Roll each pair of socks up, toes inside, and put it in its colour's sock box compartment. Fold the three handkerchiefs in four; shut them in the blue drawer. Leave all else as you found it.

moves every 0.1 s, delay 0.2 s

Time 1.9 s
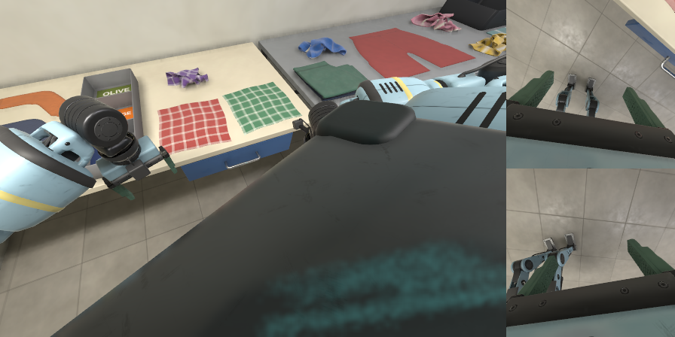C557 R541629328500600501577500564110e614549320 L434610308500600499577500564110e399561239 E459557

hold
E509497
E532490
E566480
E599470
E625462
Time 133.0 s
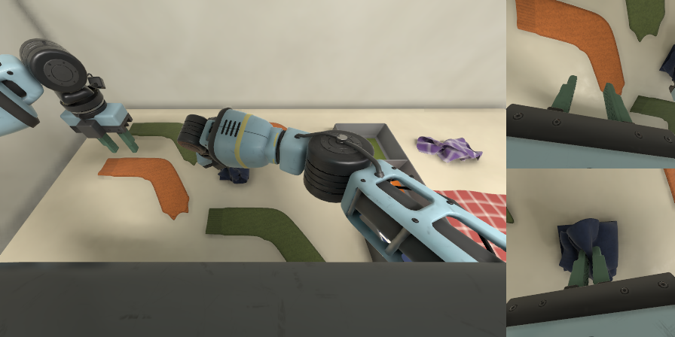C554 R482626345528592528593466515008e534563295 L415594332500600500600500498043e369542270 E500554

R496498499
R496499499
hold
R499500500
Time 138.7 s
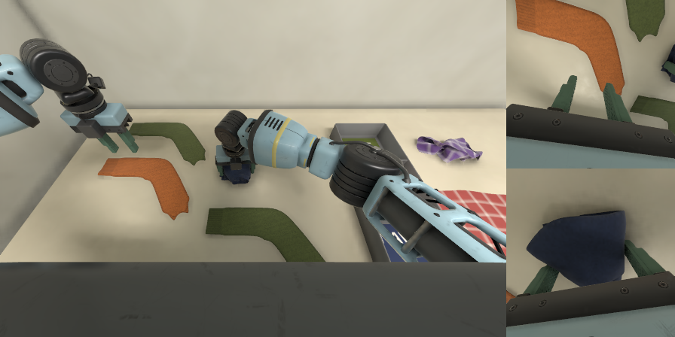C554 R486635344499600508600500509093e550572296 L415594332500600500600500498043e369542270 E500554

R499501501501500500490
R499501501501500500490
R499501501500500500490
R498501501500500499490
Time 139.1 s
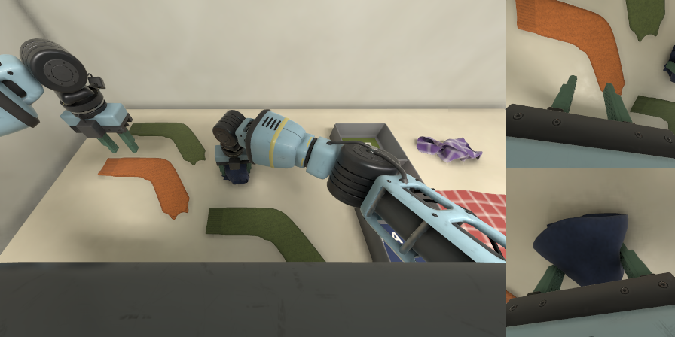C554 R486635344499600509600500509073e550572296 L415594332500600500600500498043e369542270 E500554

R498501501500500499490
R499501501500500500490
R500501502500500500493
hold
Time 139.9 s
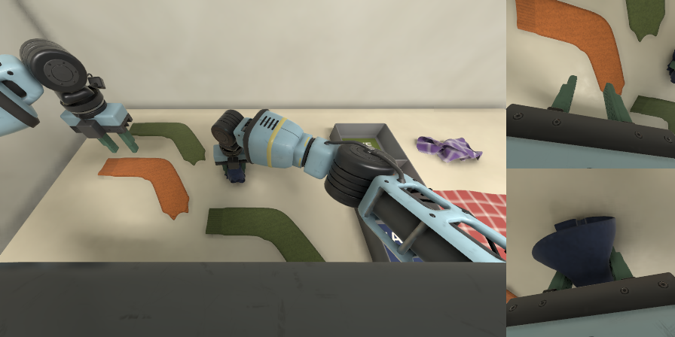C554 R485635345499600509600500510047e548571296 L415594332500600500600500498043e369542270 E500554

R500501501
hold
hold
hold
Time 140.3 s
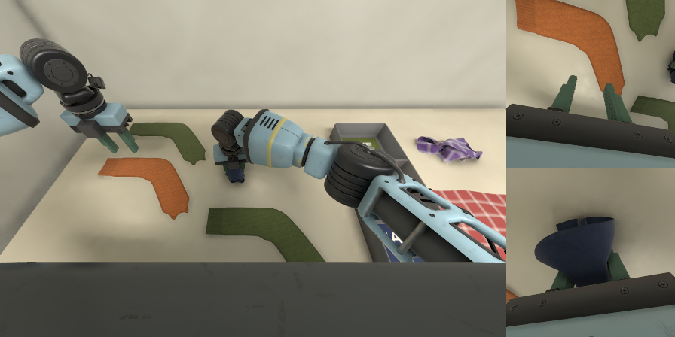C554 R485635345499600508600500510041e548571296 L415594332500600500600500498043e369542270 E500554

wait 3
R500501500501500499490
R500501500501500499490
R500501500500500500490
R500501501500500500493
hold
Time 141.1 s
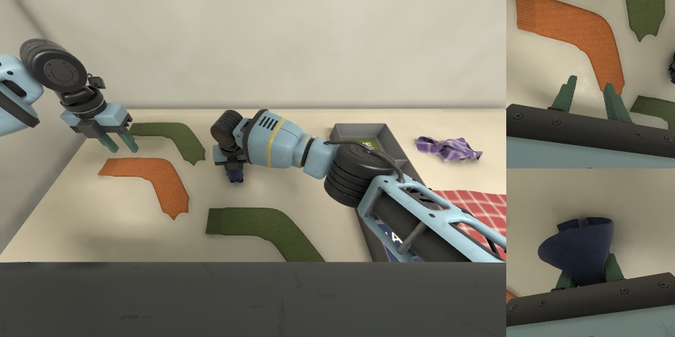C554 R485635345499600509600500510032e548571296 L415594332500600500600500498043e369542270 E500554

hold
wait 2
R501502500500500500496
R501502500500500500509
hold
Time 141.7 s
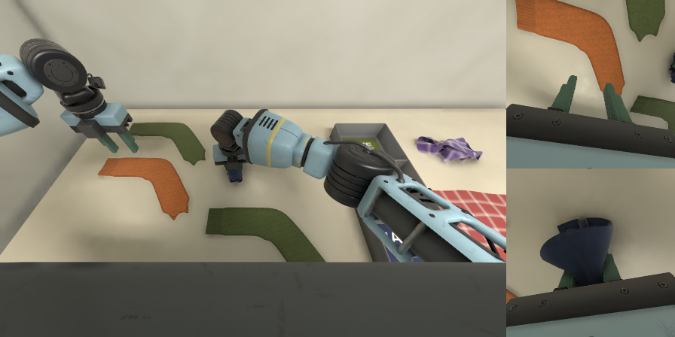C554 R484635345499600509600500510026e548571296 L415594332500600500600500498043e369542270 E500554

hold
R500501500
R500500500
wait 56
R501493500
R502485499
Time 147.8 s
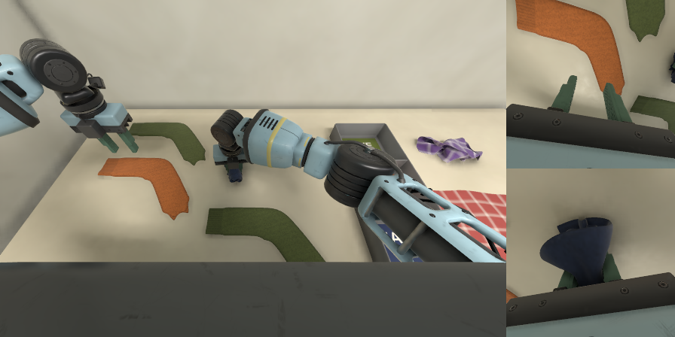C554 R485634345499600509600500510028e548571296 L415594332500600500600500498043e369542270 E500554

R504476499
R506472497
R508471496
R511473496
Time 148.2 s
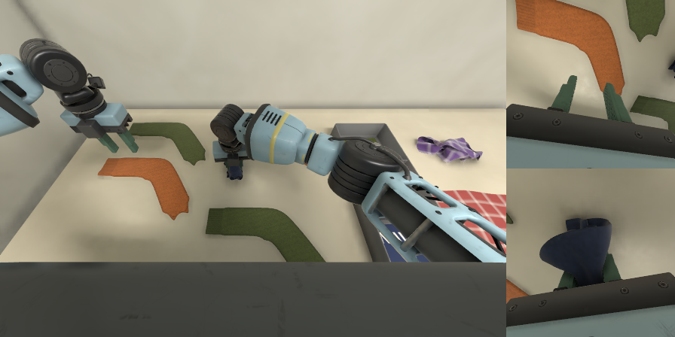C554 R486627344499600509600500510027e552568297 L415594332500600500600500498043e369542270 E500554

R513475495499500500500
R516476494
R520478492e524490503
R522479491e527490502
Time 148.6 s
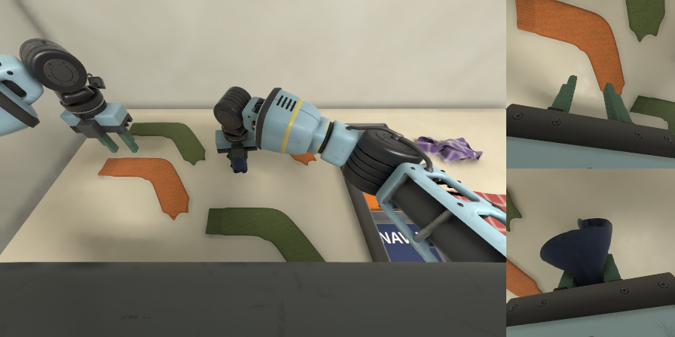C554 R490617342499600509600500510027e557565299 L415594332500600500600500498043e369542270 E500554

R525480490
R527482489
R531484488
R532486488
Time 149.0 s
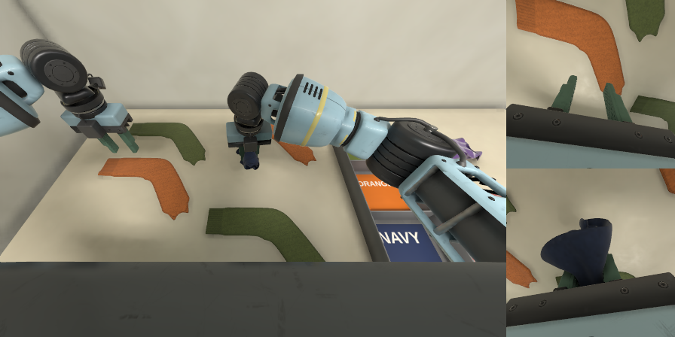C554 R501607338499600509600500510027e572561299 L415594332500600500600500498043e369542270 E500554

R527490489
R520494492
R511497496
hold
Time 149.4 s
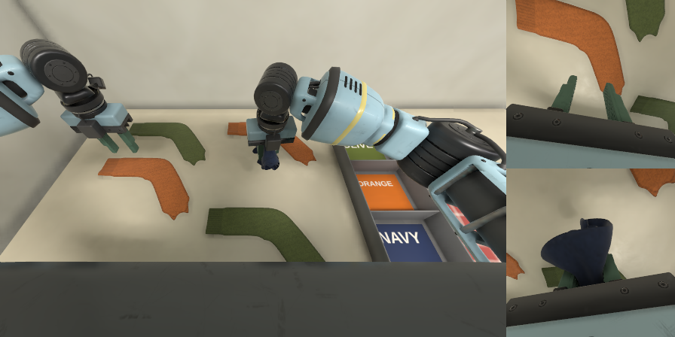C554 R512602333499600509600500510027e582561298 L415594332500600500600500498043e368542270 E500554

hold
hold
hold
hold
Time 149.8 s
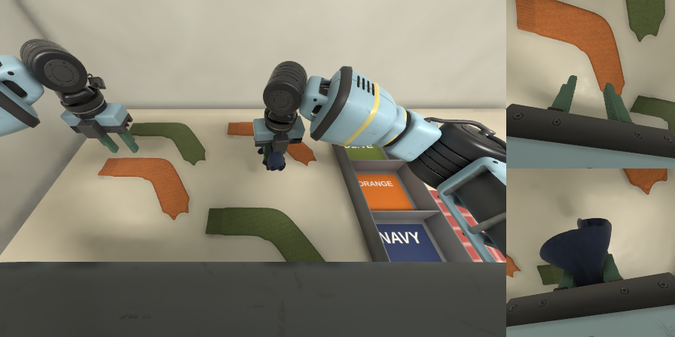C554 R514601332499600508600500510027e585561297 L415594332500600500600500499043e369542270 E500554

hold
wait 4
R509500496500501500500
R520500492
R532500488499502500500e531499490
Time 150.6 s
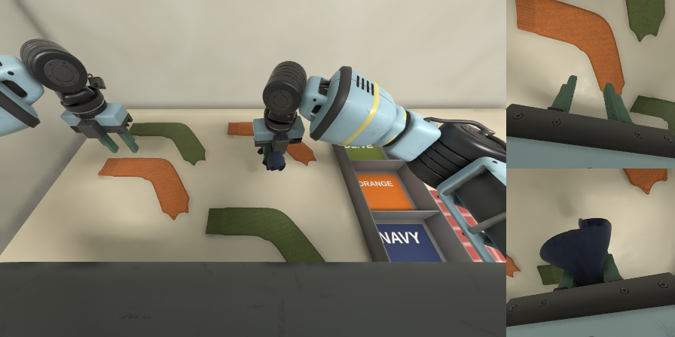C554 R515601332499600508600500509027e586561296 L415594332500600500600500498043e369542270 E500554

R539500484498502500500e537498486
R542500482498502500500
R542500481498502500500
R542500481498502500500
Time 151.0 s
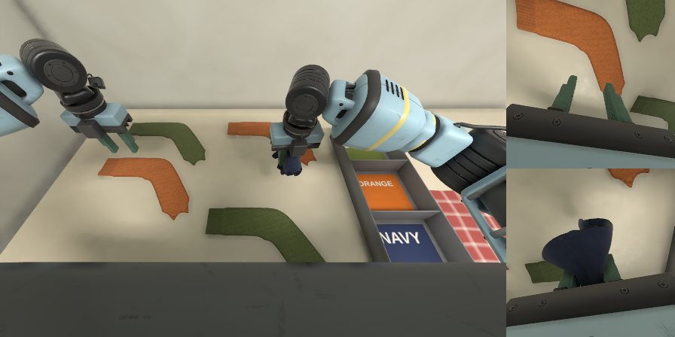C554 R529601326499600507600500507027e601561290 L415594332500600500600500498043e369542270 E500554

R541500480498502499500
R540500479498502499500
R540501479
R540501478498502500500
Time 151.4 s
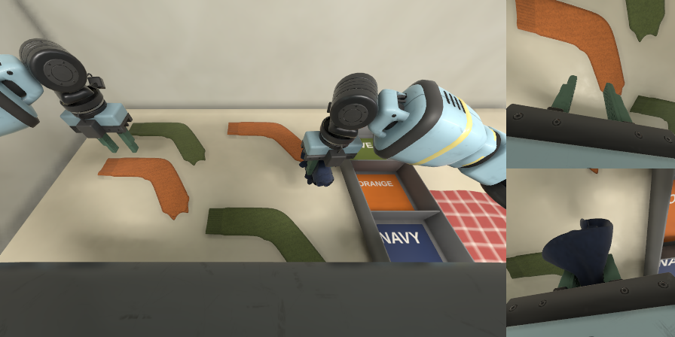C554 R546601317500600505600500504027e616561279 L415594332500600500600500498043e369542270 E500554

R539501478498502500500
R538501478498502500500e529489465
R538501477498502499500e528487463
R537501476498502499500e527486460
